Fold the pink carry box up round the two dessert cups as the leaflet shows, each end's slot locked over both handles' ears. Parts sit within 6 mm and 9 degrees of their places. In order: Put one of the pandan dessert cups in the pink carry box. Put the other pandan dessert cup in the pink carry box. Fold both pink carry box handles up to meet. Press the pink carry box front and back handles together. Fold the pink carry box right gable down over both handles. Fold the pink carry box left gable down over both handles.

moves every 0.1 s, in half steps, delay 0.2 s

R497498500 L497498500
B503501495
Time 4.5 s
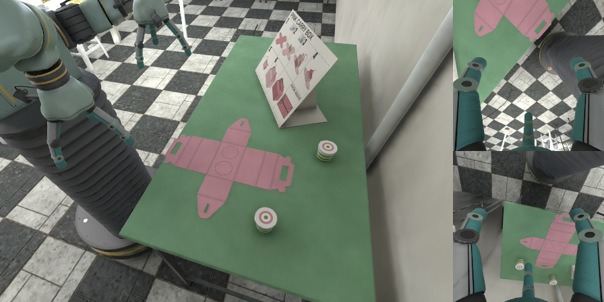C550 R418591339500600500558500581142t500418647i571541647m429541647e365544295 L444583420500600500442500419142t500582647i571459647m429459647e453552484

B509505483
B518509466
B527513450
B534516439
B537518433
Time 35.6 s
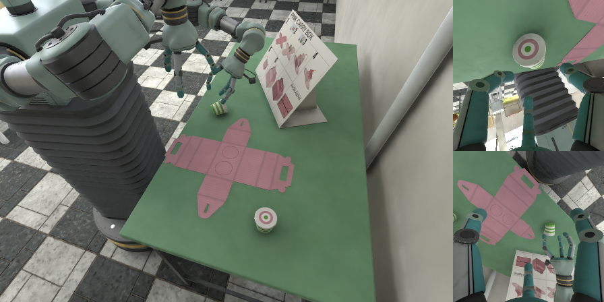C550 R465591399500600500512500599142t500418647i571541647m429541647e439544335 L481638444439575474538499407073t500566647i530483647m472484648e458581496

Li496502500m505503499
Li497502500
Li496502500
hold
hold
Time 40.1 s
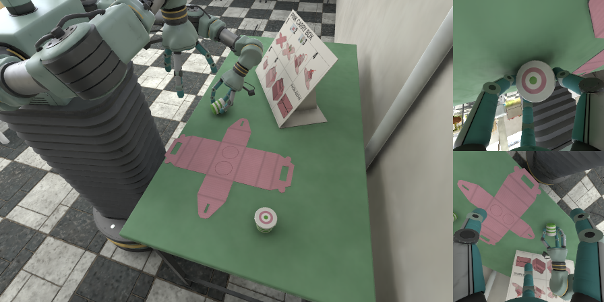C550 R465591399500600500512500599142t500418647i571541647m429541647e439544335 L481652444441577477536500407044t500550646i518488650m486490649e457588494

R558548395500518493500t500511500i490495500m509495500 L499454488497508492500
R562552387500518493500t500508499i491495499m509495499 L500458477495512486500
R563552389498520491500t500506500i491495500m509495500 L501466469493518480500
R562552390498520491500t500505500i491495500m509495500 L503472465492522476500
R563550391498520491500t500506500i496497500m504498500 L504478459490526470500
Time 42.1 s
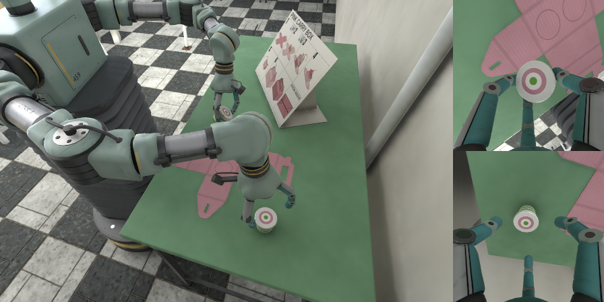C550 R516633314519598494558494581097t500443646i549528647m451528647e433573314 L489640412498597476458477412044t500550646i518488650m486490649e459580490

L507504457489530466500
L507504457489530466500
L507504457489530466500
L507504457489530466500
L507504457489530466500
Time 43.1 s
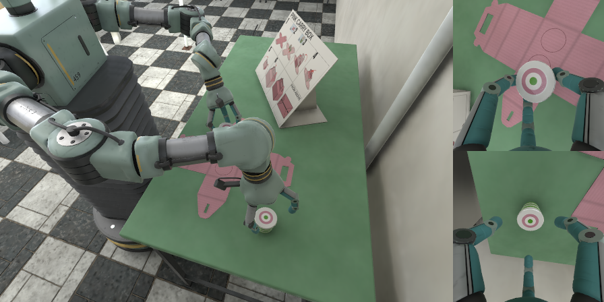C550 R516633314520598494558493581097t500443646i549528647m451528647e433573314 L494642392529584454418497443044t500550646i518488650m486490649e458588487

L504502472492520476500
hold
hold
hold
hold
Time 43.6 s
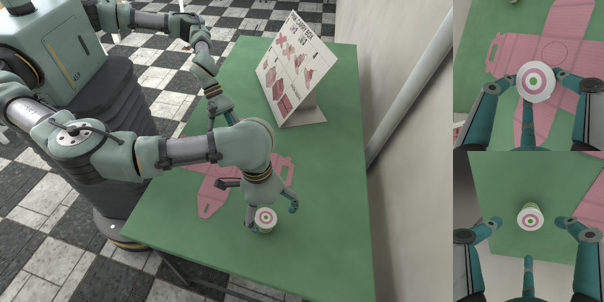C550 R516633314520598494558493581097t500443646i549528647m451528647e433573314 L495643385535575444411510456044t500550646i518488650m486490649e458592486

hold
hold
R494494505 L500496503
L501496504
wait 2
R495496504
hold
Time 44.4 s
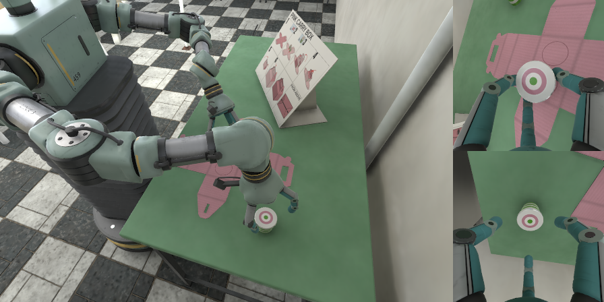C550 R516633314520598494558493581097t500443646i549528647m451528647e433572314 L496643385535575444411510456044t500550646i518488650m486490649e458592486

hold
L497508502503500500500
L497520502506500501500
L497526502507500500500
L498524501506500501500
L497516502
L497512502
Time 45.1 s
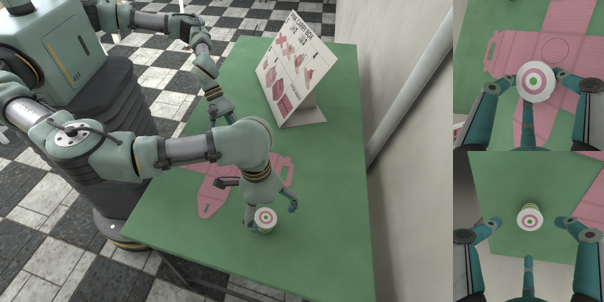C550 R516633314520598494558493581097t500443646i549528647m451528647e433572314 L496646385535577446411511456044t500550646i518488650m486490649e458593485

L497510502
L498510501
hold
hold
L497500502
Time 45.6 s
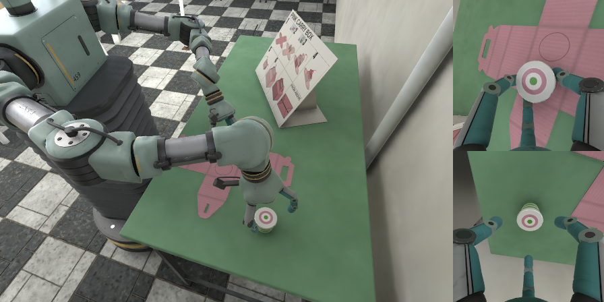C550 R516633314520598494558493581097t500443646i549528647m451528647e433572314 L496650385535577447411511457043t500550646i518488650m486490649e457595484

hold
hold
Lt500509500i503498500m497498500
hold
Lt500509500
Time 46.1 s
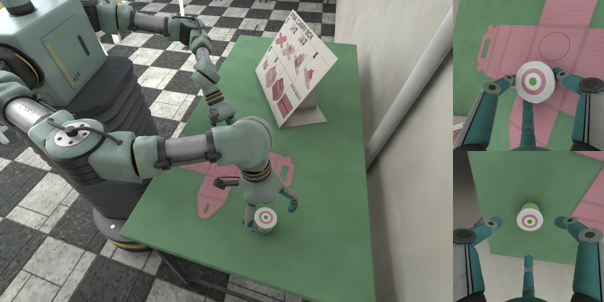C550 R516633314520598494558493581097t500443646i549528647m451528647e433573314 L496650385535577447411511457045t500551646i519488650m486490649e457595484

Lt500508499i503499499m497499499
Lt500505500i503499500m497499500
Li503499499m497499499
Lt500501501i503499500m497499500
Lt500502500i503499499m497499499
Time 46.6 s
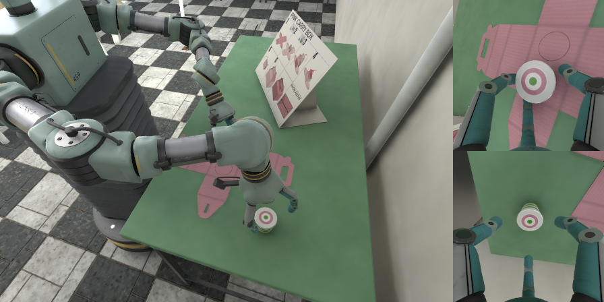C550 R516633314520598494558493581097t500443646i549528647m451528647e433572314 L496650385535578447411511457059t500563646i523486649m481488649e457595484

Lt500502500i503499499m497499499
Lt500502500i503499499m497499499
Li503499499m497499499
Lt500502500i503499499
Li503498499
Li503498499
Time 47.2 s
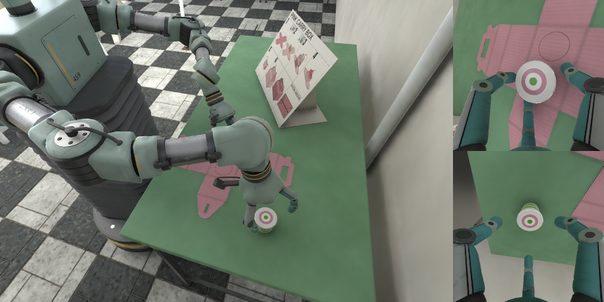C550 R516633314520598494558493581097t500443646i549528647m451528647e433572314 L496650385535577447411511457068t500566646i528484647m476486647e457595484

R495508504t500510500i493496500m507496500 Lt500501501i503498500
R495530504t500513500i490494500m510494500 L499494506i503498500
R494550502t500512500i490494500m510494500 L499488508
R496558501t500511500i490494500m510494500 L499480511
R495558504t500511500i490494500m510494500 L497472512
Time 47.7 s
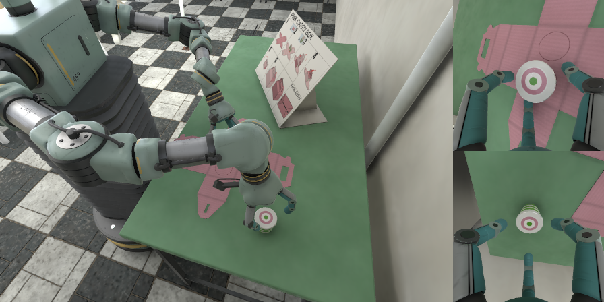C550 R515637314520598494558493581076t500455646i540523647m460524647e433575314 L496650386535577447411511457073t500568647i532481647m476486647e457595484

R495556504t500510500i489494500m511494500 L494462515
R495544504t500503499i495497499m505497499 L488452517500498503500
R496526501t500505499i493496498m507496498 L481444517501496504500
Rt500508497i490494496m511493496 L474448515499490508500
Rt500508498i492495497m510494497 L469460509498482514500
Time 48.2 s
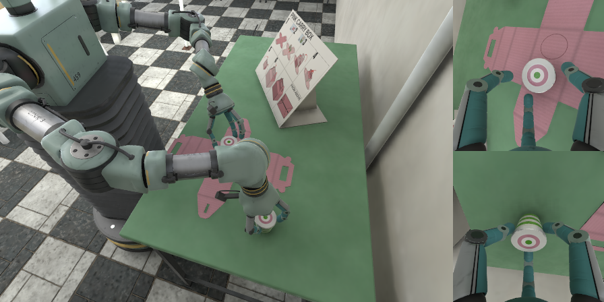C550 R515648314520598494558493581055t500465646i530518647m469518647e433581315 L495643388535578447411510456073t500568647i533481647m476486647e458591487

L464476502497474520500
L461486495498470524500
L457494493499466526500
L457498493498466527500
R497496502 L456502491498464527500
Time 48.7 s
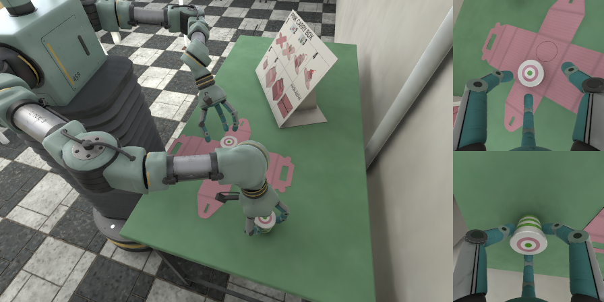C550 R515649314520598494558493581051t500467646i529517646m470517646e433582315 L487637389532582453420497440073t500568647i533481647m476486647e459586486

L456502491496464528500
R497480502 L456502491496464528500
R497448502 L457500493496464528500
R493418508 L457500493498464527500e499516476
R488404517500498500500 L457500493498464527500e498520474
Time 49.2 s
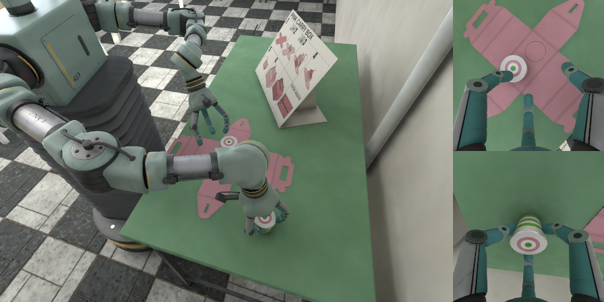C550 R515647314520598494558493581051t500467646i529517646m470517646e433580315 L478638387527587459441481422073t500568647i533481647m476486647e459588481

R477410533500496500500 L456502491498464527500
R468424550500492500500 L457502493496464528500
R457444568500488500500 L457502493496464528500
R446464587500484500500 L457502493496466528500
R437480601500482500500 L457502493499466528500
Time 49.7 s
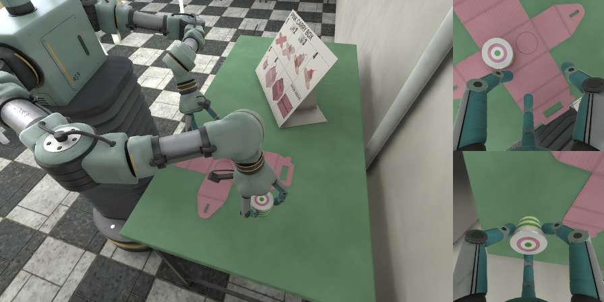C550 R512631320520598494556493583051t500467646i529517646m470517646e430572311 L470639385520591463466471411073t500568647i533481647m476486647e459591477

R431490611498482501500 L457502493499464528500
R429496615500480503500 L457502493498464527500
R429498618501480502500 L457502493496464528500
R431502614501480502500 L457502493496464528500
R435510605500482500500 L457502493496464528500
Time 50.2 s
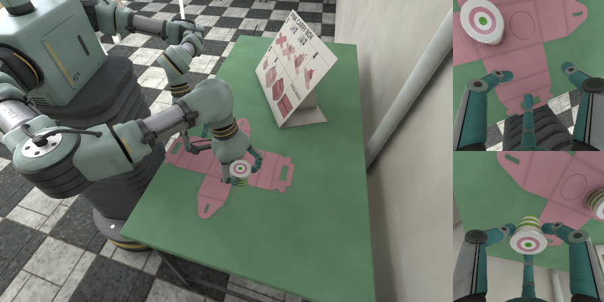C550 R498628344521598497543494590051t500467646i529517646m470517646e427569306 L460640383509594466500466406073t500568647i533481647m476486647e458596473

R444520591500484500500i493495498m508494497 L457502493498464527500
R453530576500486500500 L460502493498464527500
R465546557501490502500 L458502492498464527500
R477562535 L457502493496464528500
R488560517 L457502493496466528500
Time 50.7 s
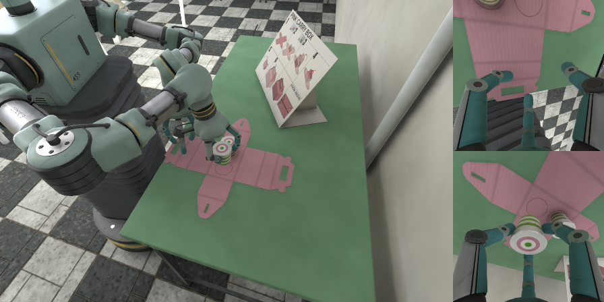C550 R486633363521598499532494594051t500467646i529516646m471517646e429573309 L451641381499594465532467411073t500568647i533481647m476486647e455602470

R495538506 L457502493496466528500
L457502493498464527500e478546491
R497500502 L455504494498464527500
L464502495498470524500
hold
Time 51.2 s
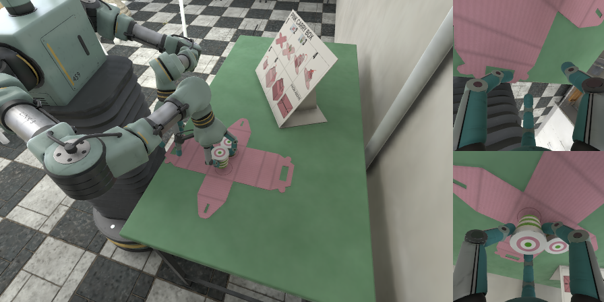C550 R485642365521598500531494595051t500467646i529516646m471517646e430578310 L442642379489592461560475424073t500568647i533481647m476486647e451611468

L490498500
Rm507494498
hold
hold
hold
hold
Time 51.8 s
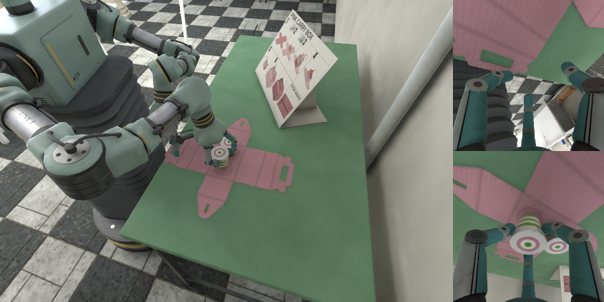C550 R485641365521598500531494595051t500467646i529516646m470517646e430578310 L439642379486591460567479429073t500568647i533481647m476486647e450614468

R500496500
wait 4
R500508503 Lt500479500i508496500m484491500
R500522503
R500528503 Lt500484499
R498526501
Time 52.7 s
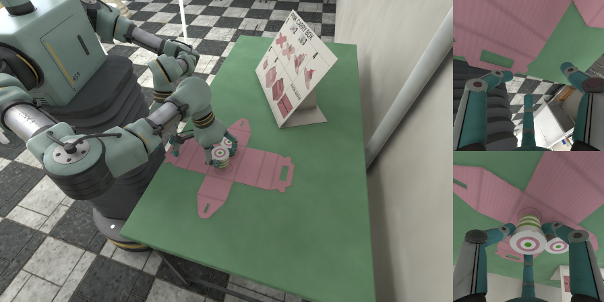C550 R485642365521598500531494595051t500467646i529516646m470517646e430579310 L439642379486591460567479429073t500556648i536479647m468482647e450614468

R498520501
R497514502
R497508502
hold
hold
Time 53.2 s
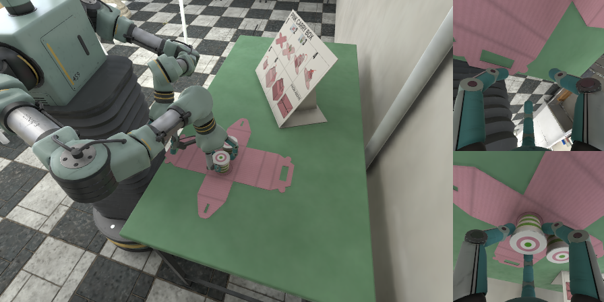C550 R486648365521598500531494595051t500467646i529516646m470517646e429582311 L439642379486591460567479429077t500547647i540477647m460477647e450614468

hold
R500494503t500506498i495496499m505495498
R500492503t500502500i498499500m502498500
R500490503t500499500i501500500m499500500
R497488502t500498500i502501500m498501500
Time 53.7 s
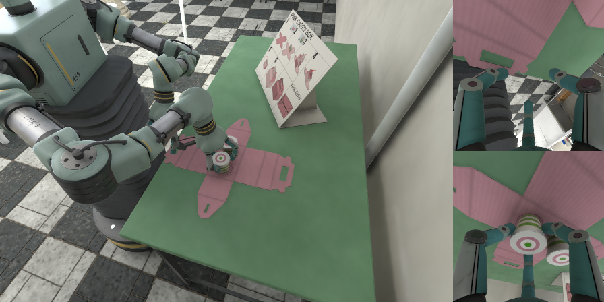C550 R486648365520598500531494595052t500466646i530516646m470516646e429583311 L439642379486591460567479429077t500547647i540477647m460477647e450614468

R497486502t500497500i503502500m497502500
R497480502t500496500i503502500m497502500
R498460501t500490500i508505500m492505500
R499438498502500499500
R501428492508502497500
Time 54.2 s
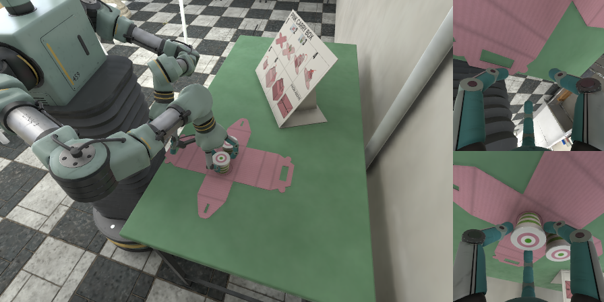C550 R486645365521598500531494595064t500460646i535519646m465519646e430581311 L439642379486591460567479429077t500547647i540477647m460477647e450614468

R505434484514504495500
R509446473520508493500
R513458467526510491500
R517470459531510488500
R518478454536512488500
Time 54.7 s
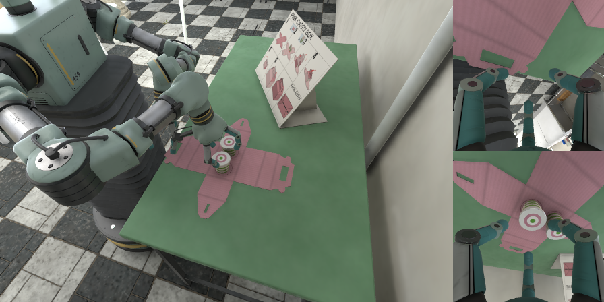C550 R487632361525596509534482592075t500454646i540522646m460523646e425577304 L439642379486591460567479429077t500547647i540477647m460477647e450614468

R519484450539514485500
R520486447540514487500
R520486447542514486500
R521486449541514484500
R521486449541514484500e448530469
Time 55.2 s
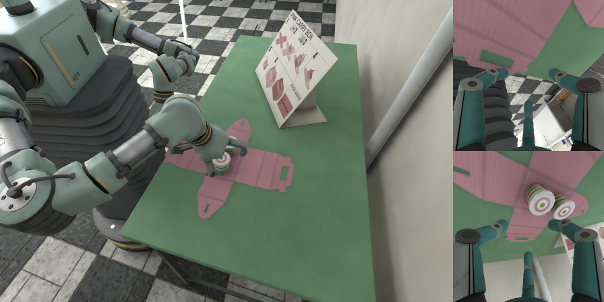C550 R492629351536588533540454580076t500454646i540522646m460523646e412584294 L439642379486591460567479429077t500547647i540477647m460477647e450614468

R521486449541514484500e453530475
R521486449542516486500
R521488449542516486500
R521488449539516485500
R519488450536514485500
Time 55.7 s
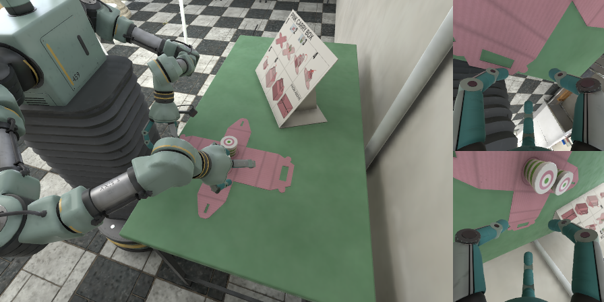C550 R497626340549570552541429557076t500454646i540522646m460523646e401591288 L439642379486591460567479429077t500547647i540477647m460477647e450614468

R512490466527510489500
R505494484
hold
hold
hold
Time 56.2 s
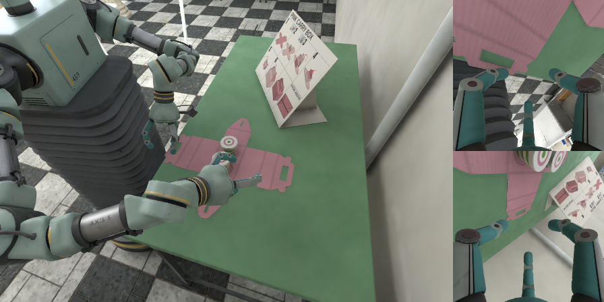C550 R500624333557556560539417540076t500454646i540522646m460523646e397596287 L439642379486591460567479429077t500547647i540477647m460477647e450614468

hold
L498512501
L498526501
L497538502
L498538504
L498532504
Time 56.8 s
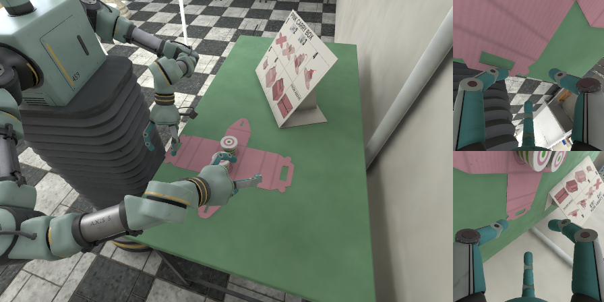C550 R500624333557556560539417540076t500454646i540522646m460523646e397596287 L439646379486591460567479429077t500547647i540477647m460477647e449616469

L500524503
L498516501
L497510502
L492504503
L488502504i501499500
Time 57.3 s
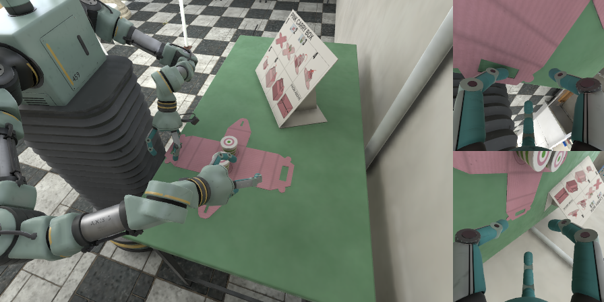C550 R500624333557556560539417540076t500454646i540522646m460523646e397596287 L439651379486591460567479429076t500547647i540477647m460477647e447619469

L484500505
L479502509i501497501
L474506509
L471510512i502496501
L469512512i503494501e497506510
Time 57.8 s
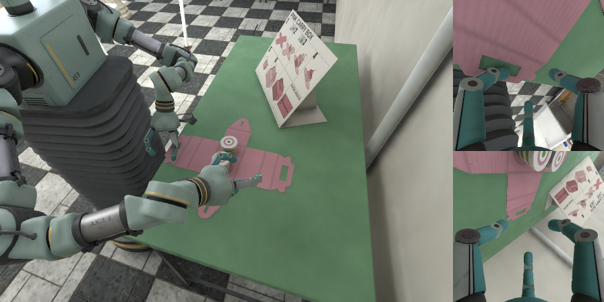C550 R501624333557556560539417540076t500454646i540522646m460523646e397596287 L436652380487591460567479429075t500547647i539480646m460477647e446620470

L464512512i504492501e499504511
L461510512i506490502e499506511
L458508514i507488502
L461508515i508487503
L467500513i505492501
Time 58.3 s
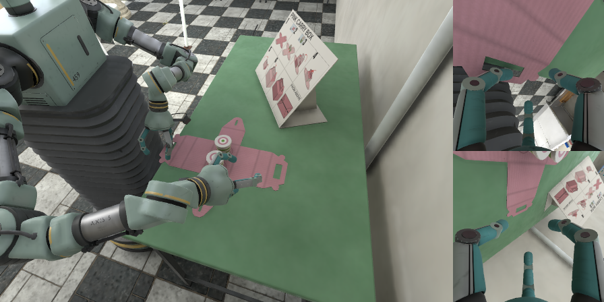C550 R500624333557556560539417540076t500454646i540522646m460523646e397596287 L431653382487591460567478429074t500547647i538481646m460477647e447620471

L474498509i502496500
L480498507
L485498507i499500499
L489498506i498502499
Li497503500
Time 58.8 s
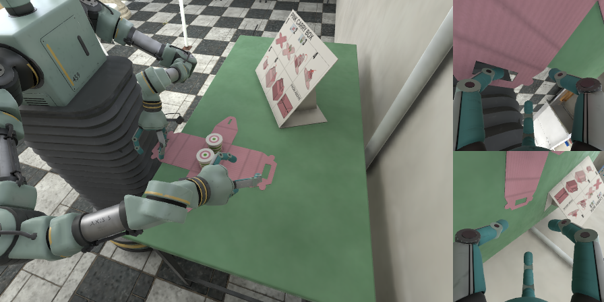C550 R500624333557556560539417540076t500454646i540522646m460523646e397596287 L425654384486591460567479429081t500547647i544471647m460477647e445622473

L495496504i497503500
L498492501
L500484500i497502500
L502474499
L505462504i499502500
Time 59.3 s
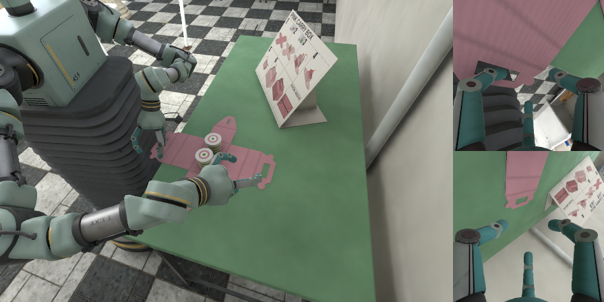C550 R500624333557556560539417540076t500454646i540522646m460523646e397596287 L424653384486591460567479429078t500547647i541475647m460477647e446622473

L514446522502500499500
L528434544506500498500
L549438563512500496500
L566454573516500495500
L580472578522500493500
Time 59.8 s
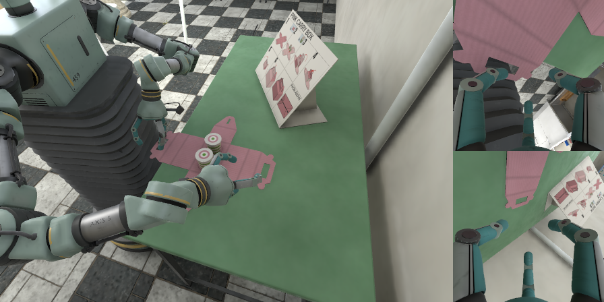C550 R500624333557556560539417540076t500454646i540522646m460523646e397596287 L429643389487592463567480429077t500547647i540477647m460477647e451613475

L588486581524500492500
L592494583526500491500
L594498584526500491500
L596500583528500491500e510444540
L597502577527500492500
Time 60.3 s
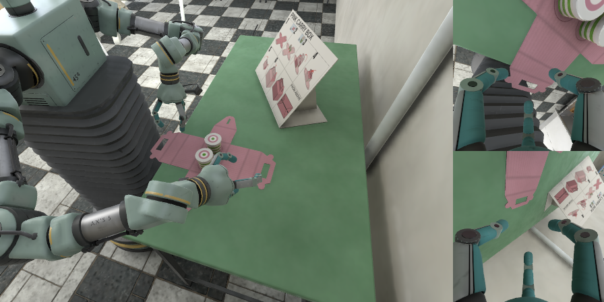C550 R501624333557556560539417540076t500454646i540522646m460523646e397596287 L448640407493597479566489426077t500547647i540477647m460477647e456598487

L597506564524500492500
R502500506 L598510549521500491500
R528520529 L598516529518500494500
R555544556 L599522507514500495500
R576562576 L601532481
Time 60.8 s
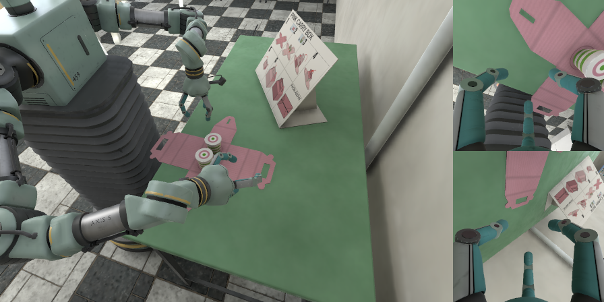C550 R502625334557556560539417540076t500454646i540522646m460523646e398597288 L469642419498600496566498425077t500547647i540477647m460477647e458589491

R580566578 L596536461505500496500
R555544556 L567526466
R526522531
R504502509 L506500495
hold
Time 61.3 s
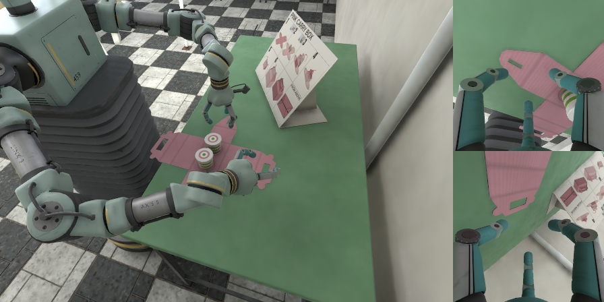C550 R516637347557556560539417540076t500454646i540522646m460523646e412603300 L487648414499600501566501425077t500547647i540477647m460477647e459588479

hold
hold
hold
hold
L497498500
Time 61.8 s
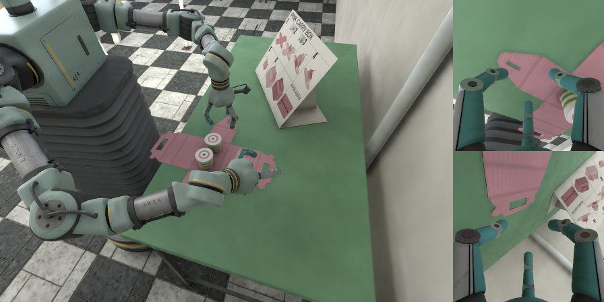C550 R516637347557556560539417540076t500454646i540522646m460523646e412603300 L487648414500600500566500425077t500547647i540477647m460477647e459588479

hold
hold
hold
R491532502500502500500 L500518500500502500500
R486562501500504500500 L500538497500504500500
R485566504500504500500 L500546497500504500500
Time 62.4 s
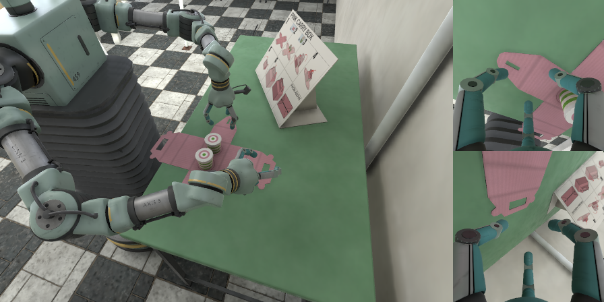C550 R516637347557556560539417540076t500454646i540522646m460523646e412603300 L487648414500600500566500425077t500547647i540477647m460477647e459588479

R491542504 L499538498
R494516509 L500528500
R494504515 L497522502
R496498521 L498520504
R497498522
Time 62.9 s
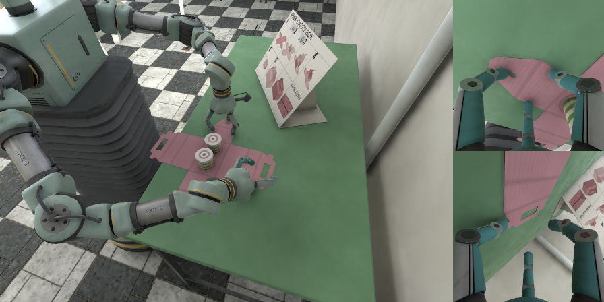C550 R514647347559556559539417539076t500454646i540522646m460523646e410609301 L488655413500600500564500423077t500547647i540476647m460476646e459592477

R499496516
R498494514
R498490514
R497486512 Lm500502501
R497484512 Lt500501500
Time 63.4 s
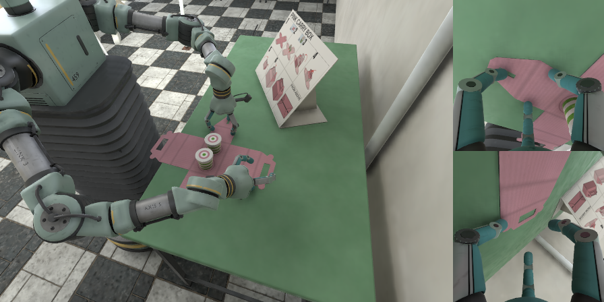C550 R513647349559556558539417541077t500452646i540522646m460523646e410609301 L488655413500600500564500423077t500546646i540475646m460475646e459592477

R494482512t500503501 Li500502500
R493476513t500504501 Lm500503501
R491468514 Li500503501
R489460516t500505500 Lt500502501m500503502
R488456517t500506499
